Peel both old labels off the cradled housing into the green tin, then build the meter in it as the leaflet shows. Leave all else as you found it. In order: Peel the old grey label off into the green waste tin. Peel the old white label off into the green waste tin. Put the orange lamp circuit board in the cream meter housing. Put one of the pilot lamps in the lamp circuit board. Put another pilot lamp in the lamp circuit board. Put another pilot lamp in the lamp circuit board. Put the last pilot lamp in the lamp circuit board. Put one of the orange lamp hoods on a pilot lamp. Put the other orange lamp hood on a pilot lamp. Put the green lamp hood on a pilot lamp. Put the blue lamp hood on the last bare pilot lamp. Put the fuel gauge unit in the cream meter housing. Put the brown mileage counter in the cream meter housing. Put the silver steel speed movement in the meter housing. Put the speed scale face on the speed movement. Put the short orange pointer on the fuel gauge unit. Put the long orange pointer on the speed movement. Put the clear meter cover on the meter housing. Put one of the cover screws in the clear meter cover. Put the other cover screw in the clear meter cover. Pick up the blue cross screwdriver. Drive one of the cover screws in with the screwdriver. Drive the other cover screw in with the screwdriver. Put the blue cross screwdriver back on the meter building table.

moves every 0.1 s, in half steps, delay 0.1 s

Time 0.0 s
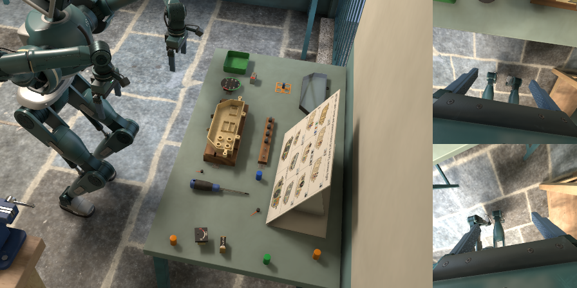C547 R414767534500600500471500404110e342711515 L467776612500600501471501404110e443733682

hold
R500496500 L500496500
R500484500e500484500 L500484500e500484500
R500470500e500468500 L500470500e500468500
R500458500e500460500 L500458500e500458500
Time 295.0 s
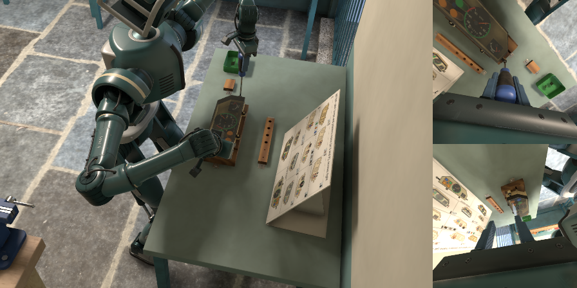C547 R509753480523574563406500534043e427738429 L529761586498600499484501599029e521701661

L501506503500610500500
L501506503500610500500
L501506503500610500500e509514496
L502506501500610500500
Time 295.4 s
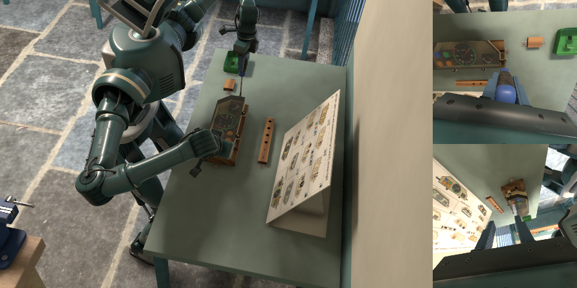C547 R509754480523574563406500534043e427738429 L529761587498600500562501578029e523703661

L502506501501610498500
L502506501501610498500e508512498
L502506501500610500500
L502506501500610500500
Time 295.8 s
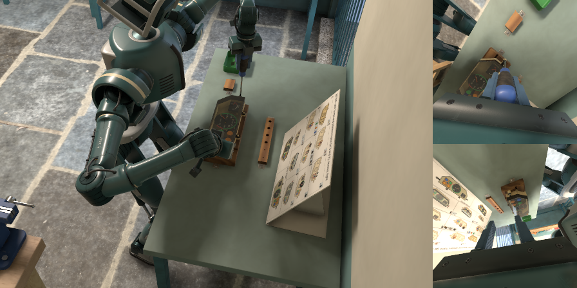C547 R509753480523574563406500534043e427738429 L529761587499600502600501507029e525706660

L502506501501610498500e507512499
L502506501501610498500
L502506501500608500500
L503506499500610500500e504512502
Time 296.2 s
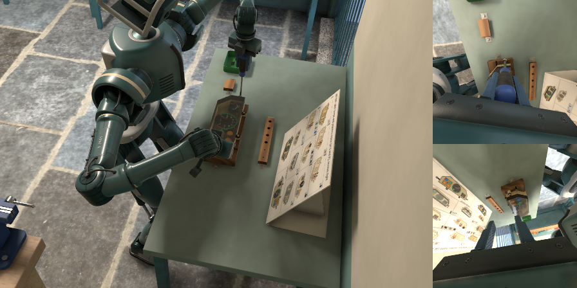C547 R509753480523574563406500534043e427738429 L529761587501600502573500432029e527709661

L503506499501612498500
L503506499501612498500
L502506501500612500500e503514504
L500506500500612500500
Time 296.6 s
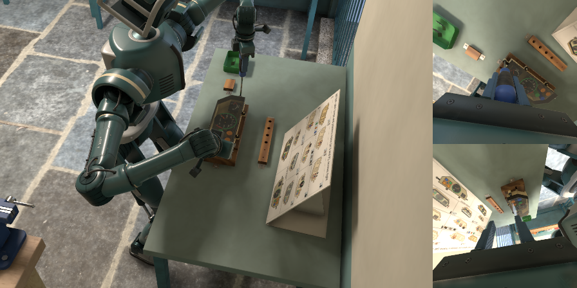C547 R509753480523574563406500534043e427738429 L529761586502600501501501400029e527712661

L500506500501610498500
L500506500501586498500
L500506500500560500500
L500506500500548500500e499502502
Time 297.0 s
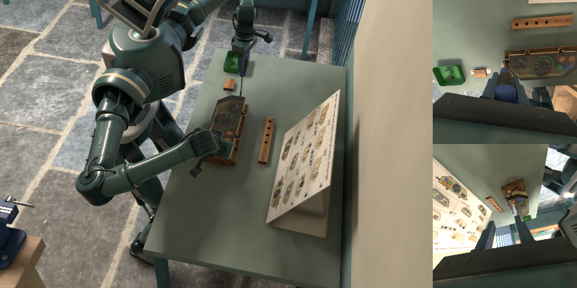C547 R509753480523574563406500534043e427738429 L529761586502600499445500416029e528714661

L500506500500546500500
L500506500501546498500
L500500500500492500500
hold
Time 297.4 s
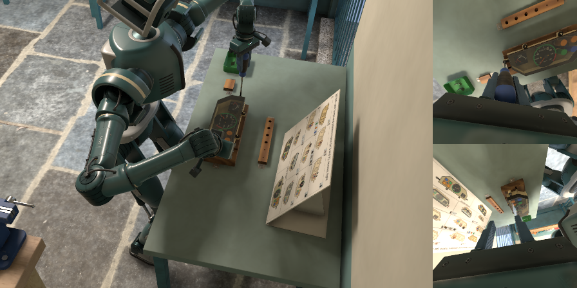C547 R509753480523574563406500534043e427738429 L529761586502600498435500424029e528714662

hold
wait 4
L500498500
L500494500
L500492500
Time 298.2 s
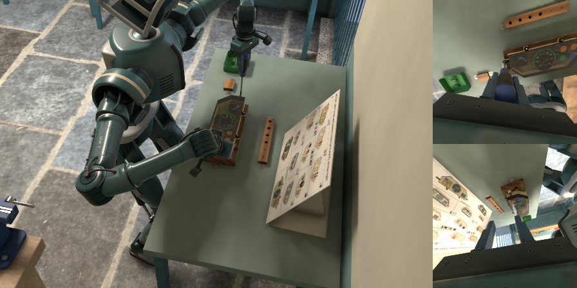C547 R509753480523574563406500534043e427738429 L529761586502600498438500422029e528714662

L500492500
L500494500
hold
hold
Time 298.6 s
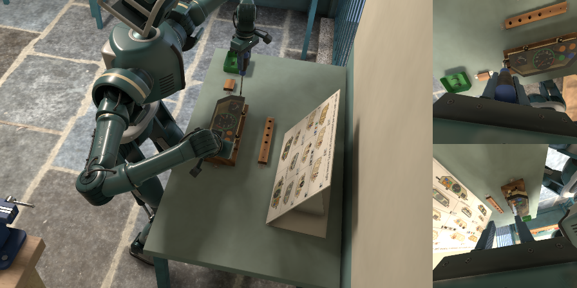C547 R509753480523574563406500534043e427738429 L529760586502600498438500422029e527714662

L500478500
L500458496
L496452470500496500500e510464469
L490458440502490501500e524450440
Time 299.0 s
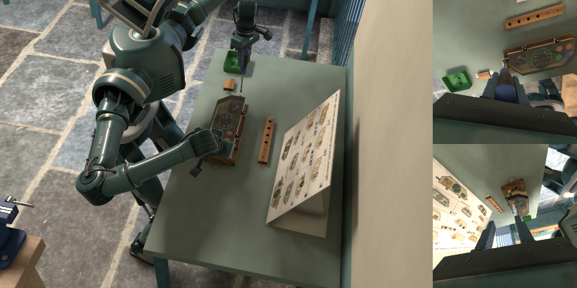C547 R509753480523574563406500534043e427738429 L529754585502600498438500422029e528710658

L484474416502486501500e532450417
L483492402499486502500e532458404
L482500399499486502500e528464399
L482502399499486502500e520470397
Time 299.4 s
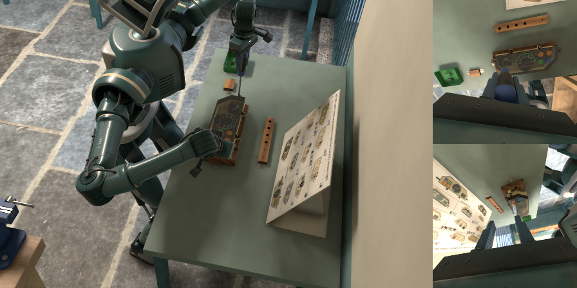C547 R509753480523574563406500534043e427738429 L526749566501600500446500416029e535700638

L483502397499486502500e512474395
L483500397499486502500e505478395
L482500399499486502500
R501500503 L483502402499484502500
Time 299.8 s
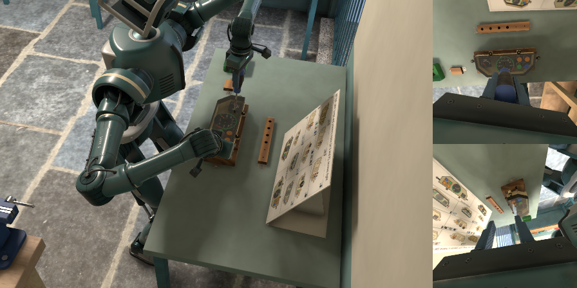C547 R509753480523574563406500534043e427738429 L522749543500600500456500410029e536695614

R502498513 L486508413491486504500
R504492530 L491512429480488507500
R510486556 L496514457463492514500e520528527
R515482577 L500514484448498519500e531548581
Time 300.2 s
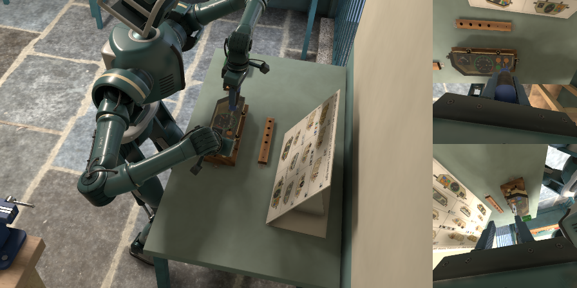C547 R510753483523574563406500535043e429738429 L519751527498600493464493407029e536696604

R515478588 L504512502442500523500e532568609
R516478591 L505512507442500523500e524580614
R516486584 L504512509448500519500e511574600
R514496574500500500500 L504510509457500515500e503568582
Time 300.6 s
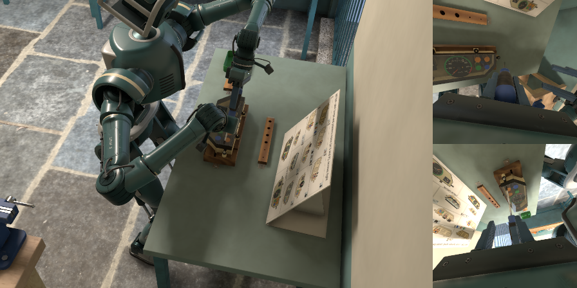C547 R513748504523574563406500534043e446738430 L520754525481584450471446421029e543713629

R514514558 L503506506469500510500e499552556
R513528543 L502502505483500506500
R510528528 L501500503494500503500
R506520515 L500500500
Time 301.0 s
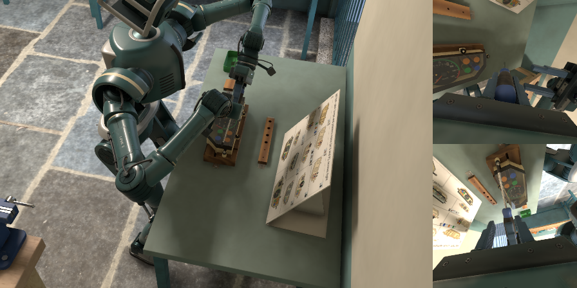C547 R516751516523574563406500534043e454739433 L520756527476571434475430433029e543721637

R503510506
hold
hold
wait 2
R499508513499504502500
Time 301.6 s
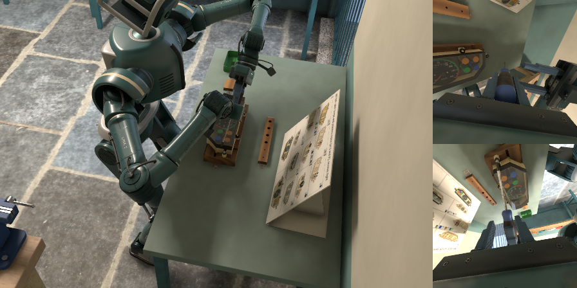C547 R517753517523574563406500534043e454740433 L520756527475571434475430433029e543721637

R501516528500506504500
R503522531
R505528528
R506526522
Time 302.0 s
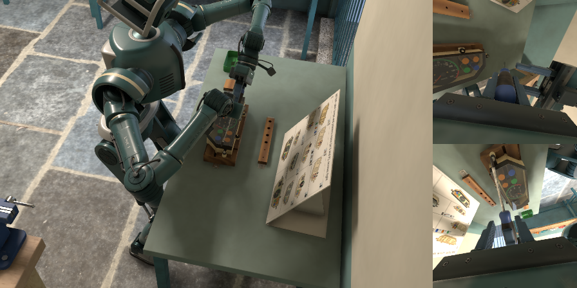C547 R517757522523575562407498537043e458741434 L520756527475571434475430433029e543721637

R506520517
R503510511
hold
R500500500
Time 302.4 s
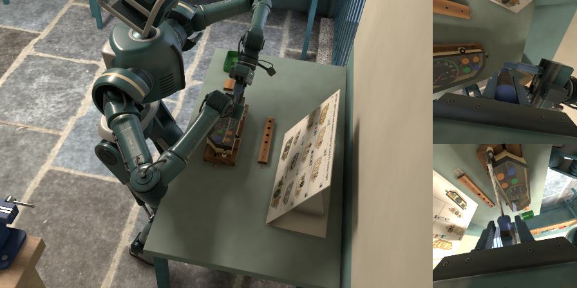C547 R518761526523575562407498537043e460742435 L520756527475571434475430433029e543721637

R501500498500500500492
hold
hold
R500500500500500500492
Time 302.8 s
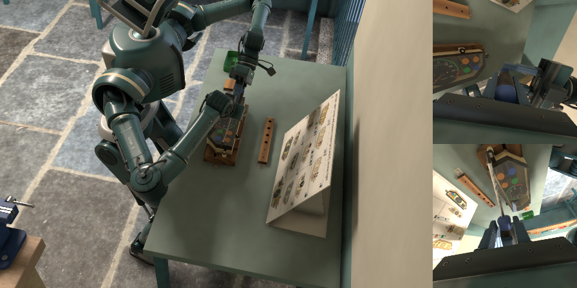C547 R518761526523575562407498537035e460742435 L520756527475571434475430433029e543721637

hold
R500500500500500500492
hold
hold
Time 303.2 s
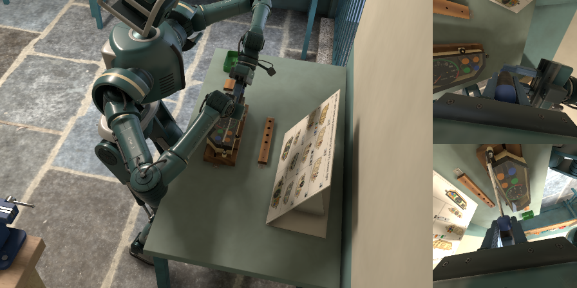C547 R518761526523575562407498537027e460742435 L520756527476571434475430433029e543721637

hold
hold
L500500500498500499519
hold
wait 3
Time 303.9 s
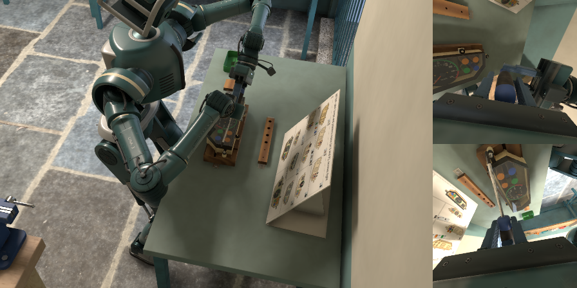C547 R518761526523575562407498537027e460742435 L520756527476571434475429434048e543721638

hold
L501498503
L502490508
L507478520
L511466534
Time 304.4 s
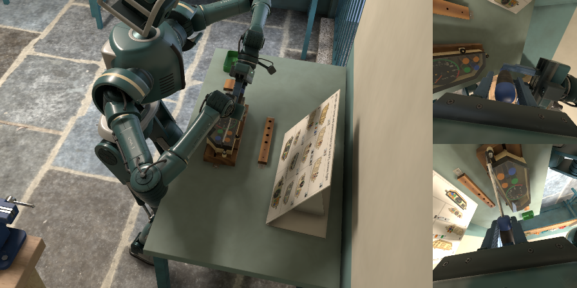C547 R518761526523575562407498537027e460742435 L521754528476571434475429434048e542721638

L515456543
L518448546
L517466560506498501500
L517504580514492499500
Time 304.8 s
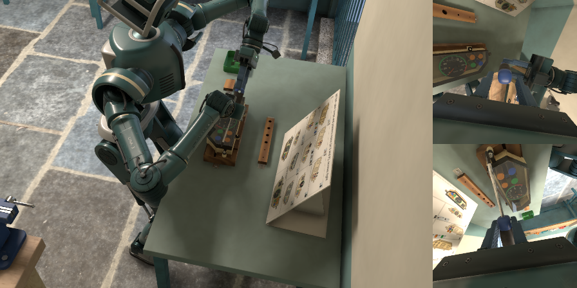C547 R518761526523575562407498537027e460742435 L525744540476572435476430432048e537720649

R497502496498494499500 L515530593520490497500e460506569
R493508487494486499500 L515536597520488497500e453508570
R489516474488472498500 L515534597522488498500e451510564
R483524461481456497500 L515534597522488498500
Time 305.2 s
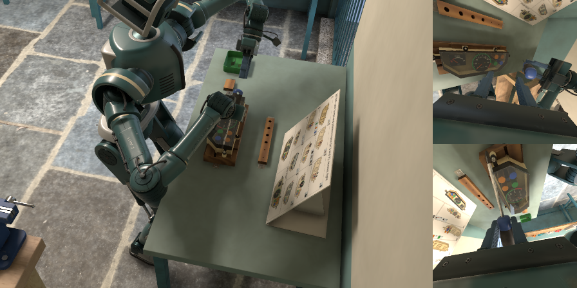C547 R517763523516578561403501525027e460743435 L528751561483581444481442421048e527722665

R479528454477446496500 L516534595522488498500
R478530449475442495500 L515534597522490498500
R479532447473442494500 L515534597522490498500
R479532447475442495500e508490502 L513534596523488496500
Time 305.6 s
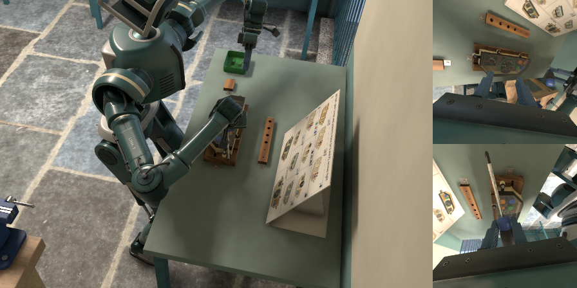C547 R512770511496588548402505482027e461743436 L531758583488589456488455412048e515728676

R481530446475442495500 L515534597523488496500
R481532446475442495500 L515532597522488498500
R485536448475440491500 L517532598522488498500
R488538452479442488500 L517532598521488495500
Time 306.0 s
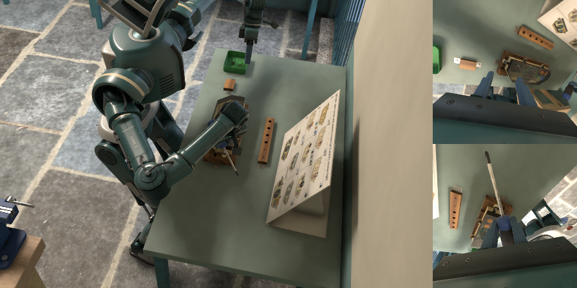C547 R508777500483595526420502440027e463742436 L535766605494595470496470405048e502732684

R488540455484442484500 L514532599521488495500
R491544458486440481500 L514532599522488498500
R493544462486442479500 L515532597522488498500e452516512
R495546463489442478500 L515532597522488498500e453516511
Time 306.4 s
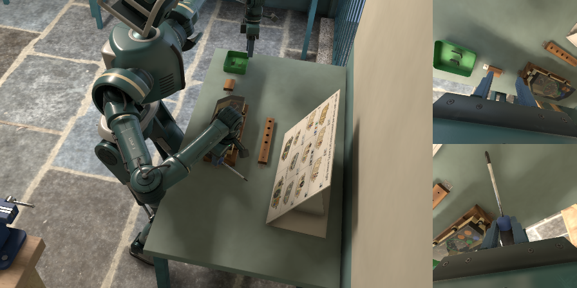C547 R506785491488599510449502414027e460744435 L537772624497598483503483402048e492735688

R497546469490448481500 L513526589520490497500e462512507
R497544476492460486500 L512522577517490498500e467508507
R497542485494474490500 L510520560514492499500
R498540495 L506512540510496499500
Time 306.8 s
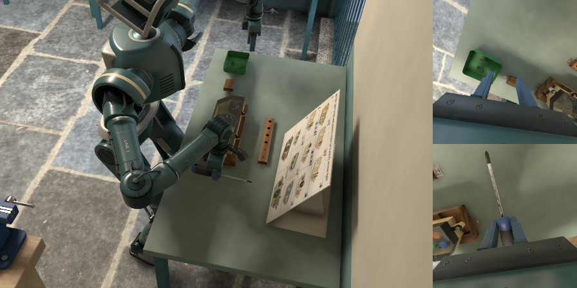C547 R506797485500600500484500401027e451747433 L540778644499600497511497401048e482738690

R500540500 L503506520505498498500
R500540500500500500500 L502502508
R501538498
R500538500
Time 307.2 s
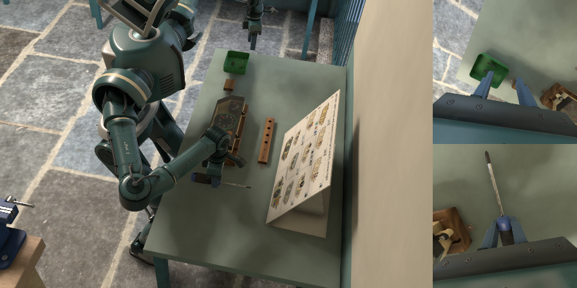C547 R506805485500600500485500401027e450751433 L540779647500600499512499401048e481738691

R500534500
R500526500
R500516500
hold
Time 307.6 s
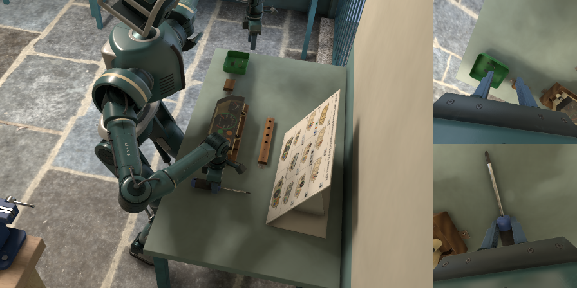C547 R506812485500600500485500401027e450753434 L540779647500600499512499401048e481738691

hold
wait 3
R500502500
R500506500
R500508500
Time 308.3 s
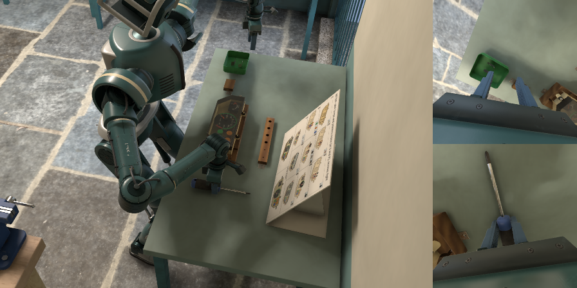C547 R506812485500600500485500401027e450753434 L540779647500600499512499401048e481738691

R500508500
R500508500
R500500500
hold
hold
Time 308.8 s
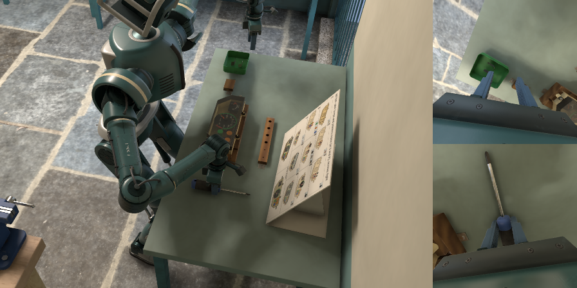C547 R506813485500600500485500401027e450754434 L540779647500600499512499401048e481738691

hold
hold
hold
R500500500500500500515
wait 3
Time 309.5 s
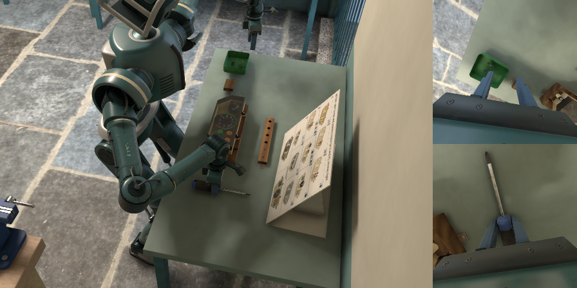C547 R506813485500600500485500401040e450754434 L540779647500600499512499401048e481738691

R500490500
R500464500
R496438498500502500500
R485422485499510502500
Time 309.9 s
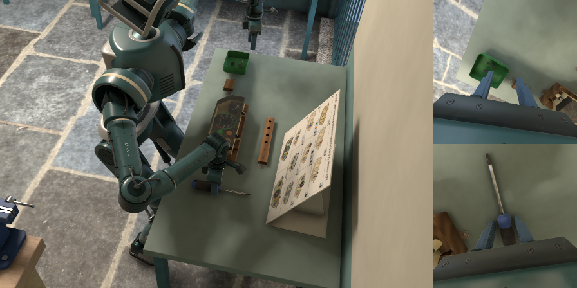C547 R506807485500600500485500401042e450751433 L540779647500600499512499401048e481738691

R474418472499518502500
R463422459500524500500
R454436447500526500500
R443456437502528501500
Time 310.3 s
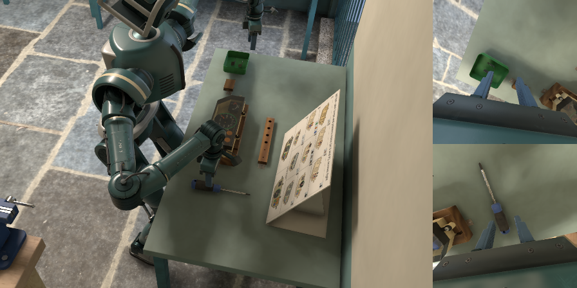C547 R501792479500600500473500404042e443745431 L540779647500600499512499401048e481738691

R437472431502528501500
R437482429500526500500
R437486427499524502500
R435486428499524502500
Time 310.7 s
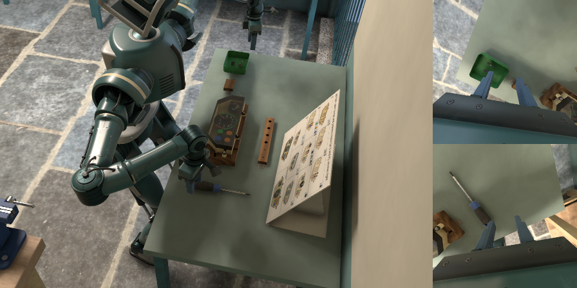C547 R487785464500600500453501412042e420738429 L540779647500600499512499401048e481738691

R436484426500526500500
R436484426500526500500
R438486430499524502500
R444488440499522502500e437486532
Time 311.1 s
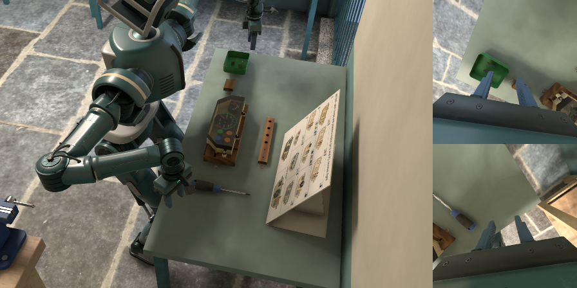C547 R471781446500600501435500424042e395729438 L540779647500600499512499401048e481738691

R456490451500518500500
R471492466500512500500
R483496481499506502500
hold
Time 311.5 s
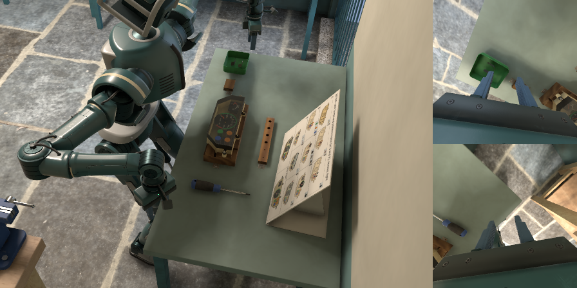C547 R463779436500600501427500432042e388728442 L540779647500600499512499401048e481738691

R499500497
hold
hold
hold
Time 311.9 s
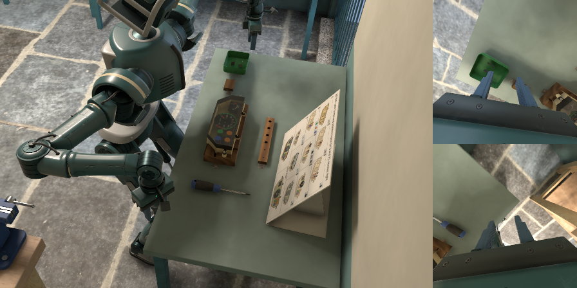C547 R462779436499600500427500432042e388728442 L540779647500600499512499401048e481738691

hold
hold
hold
hold
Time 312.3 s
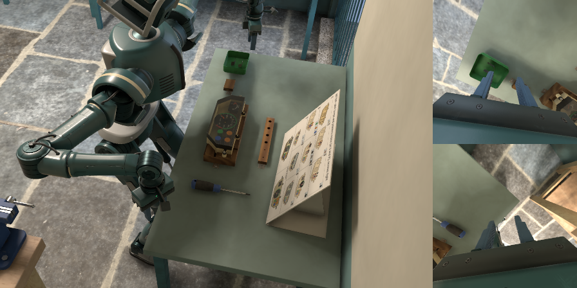C547 R462779436499600500427500432042e388728442 L540779647500600499512499401048e481738691

hold
hold
hold
hold
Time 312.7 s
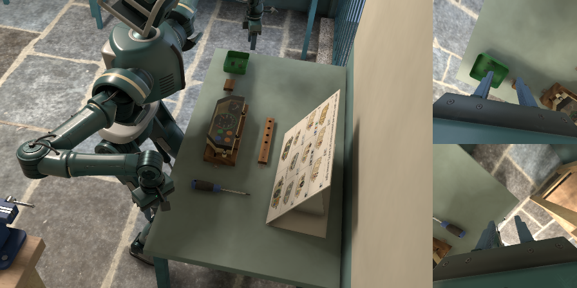C547 R462779436499600500427500432042e388728442 L540779647500600499512499401048e481738691

done
